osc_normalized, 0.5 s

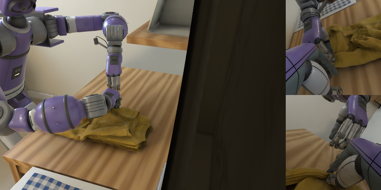R 528 11 68, -13 47 -87, -6 87 48, 0, tips 16 39 125, 21 55 127, 2 50 126, -13 52 122. L 489 94 123, -9 18 -98, -43 88 20, 26, tips 15 -26 124, 21 -68 125, 4 -68 126, -12 -68 122. Base. Camera 955 -708 592, -32 81 -49, 92 38 3

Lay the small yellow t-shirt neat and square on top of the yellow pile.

[0.000, 0.000, 0.000, 0.000, 0.000, 0.000, 0.35, -0.007, -0.128, 0.023, 0.004, 0.098, 0.005, 0.007, 0.082, -0.007, 0.007, 0.059, -0.008, 0.000, 0.000, 0.000, 0.000, 0.000, 0.000, 0.38, 0.000, 0.000, 0.000, 0.000, 0.000, 0.000, 0.000, 0.000, 0.000, 0.000, 0.000, 0.000, 0.000, 0.000, 0.000]
